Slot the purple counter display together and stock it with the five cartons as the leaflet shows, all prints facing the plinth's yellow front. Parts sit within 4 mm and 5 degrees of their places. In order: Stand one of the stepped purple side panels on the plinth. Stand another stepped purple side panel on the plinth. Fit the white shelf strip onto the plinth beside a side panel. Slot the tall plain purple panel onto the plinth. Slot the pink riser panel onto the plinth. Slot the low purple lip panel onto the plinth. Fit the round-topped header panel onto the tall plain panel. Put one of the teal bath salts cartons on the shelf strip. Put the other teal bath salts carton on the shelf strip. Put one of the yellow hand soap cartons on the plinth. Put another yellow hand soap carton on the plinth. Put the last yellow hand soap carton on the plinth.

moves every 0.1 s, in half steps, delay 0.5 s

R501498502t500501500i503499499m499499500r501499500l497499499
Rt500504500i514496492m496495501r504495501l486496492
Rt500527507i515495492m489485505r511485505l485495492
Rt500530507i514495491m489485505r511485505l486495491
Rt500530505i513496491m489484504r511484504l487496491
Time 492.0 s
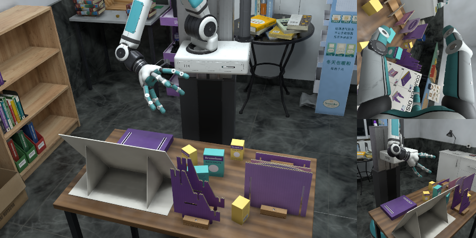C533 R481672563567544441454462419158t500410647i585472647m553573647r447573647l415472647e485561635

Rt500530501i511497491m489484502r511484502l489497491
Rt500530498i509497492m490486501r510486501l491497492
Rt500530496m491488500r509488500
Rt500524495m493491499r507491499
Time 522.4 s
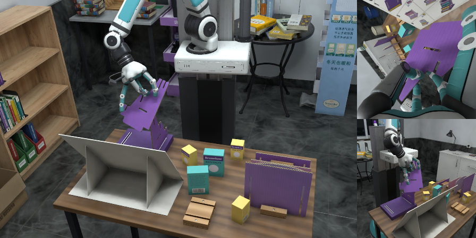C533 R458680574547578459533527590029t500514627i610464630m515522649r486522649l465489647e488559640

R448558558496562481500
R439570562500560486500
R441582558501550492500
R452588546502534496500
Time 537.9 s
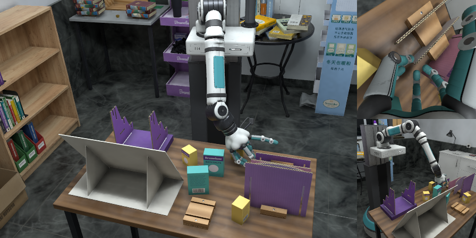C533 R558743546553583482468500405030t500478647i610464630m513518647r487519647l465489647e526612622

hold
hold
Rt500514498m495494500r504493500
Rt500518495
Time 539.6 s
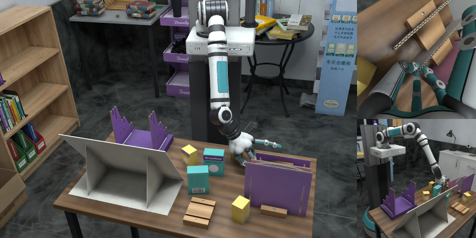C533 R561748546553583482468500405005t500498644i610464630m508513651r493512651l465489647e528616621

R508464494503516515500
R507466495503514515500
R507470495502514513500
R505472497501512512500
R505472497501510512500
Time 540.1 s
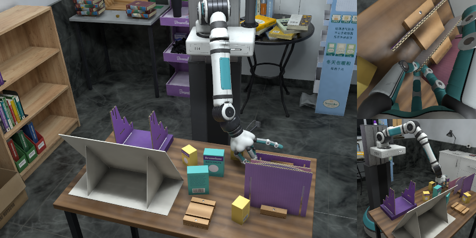C533 R562745546546586480461499408005t500498644i610464630m508513651r493513651l465489647e531611623

R505474497502508510500
R508476497502508510500
R507478500501508509500
R507478500501506509500
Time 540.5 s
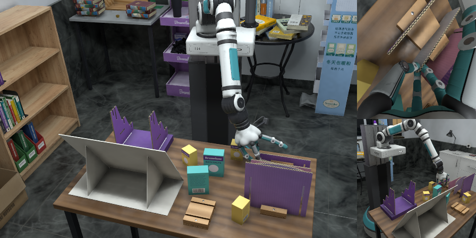C533 R563740545536591478453497412005t500499644i610464630m508513651r493514651l465489647e535606625

R507480500501506509500
R508482501501506509500
R507480503501506509500
R506474501501506509500
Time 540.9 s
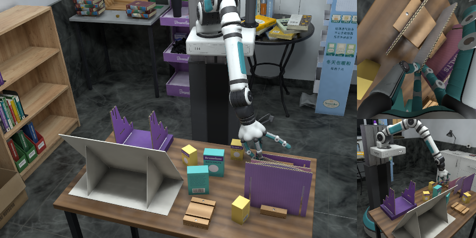C533 R565735544526594477448494415005t500500643i610464630m508513651r494515651l465489647e539601628

R503454500502504506500
R498430504500498503500
R488406518494486509500
R481396535488474518500
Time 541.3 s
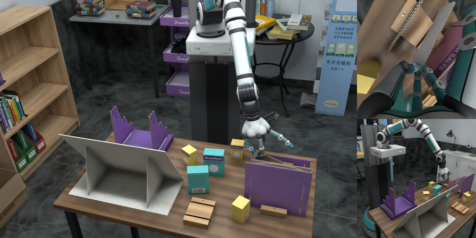C533 R566732544519595477445491417006t500501642i610464630m508514651r493515651l465489647e542599629

R475406549486460525500
R471426557486450532500
R468448556489446537500
R469462553493444539500
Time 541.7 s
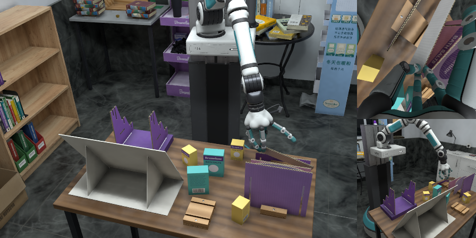C533 R566718545514596476447487416008t500502641i610464630m508514652r493515651l465489647e542590635

R470474548496444539500
R470480545499444540500
R470488541501446540500
R467492537503448539500
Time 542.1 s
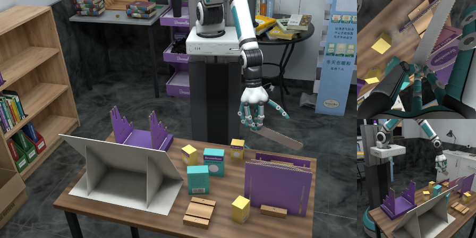C533 R561703554505595469477471407008t500502641i610464630m508514652r493515651l465489647e541577646

R468498534504448541500
R468502532505446543500
R468506525505448543500
R468508520507448541500
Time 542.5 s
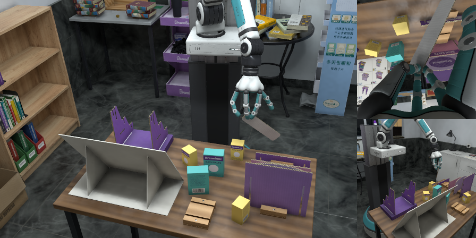C533 R553698565489593465531470410008t500502641i610464630m508514652r493515651l465489647e541568657

R467512516510450542500
R465516512508450543500
R464520508508450543500
R462522505511452544500
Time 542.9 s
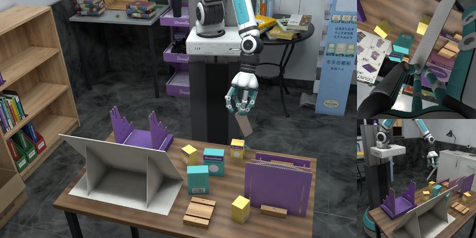C533 R547698570477590462566486426008t500502641i610464630m508514652r493515651l465489647e542567660

R458528500513454547500
R457532494513454547500
R456538489514458549500
R452540487515462550500
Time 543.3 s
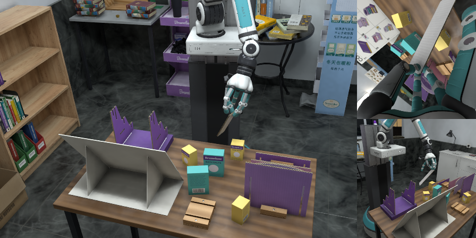C533 R539701573466583456589514457008t500502641i610464630m508514652r493515651l465489647e543567659

R438542492516468547500
R424540499513476540500
R431528509506486523500
R449514514
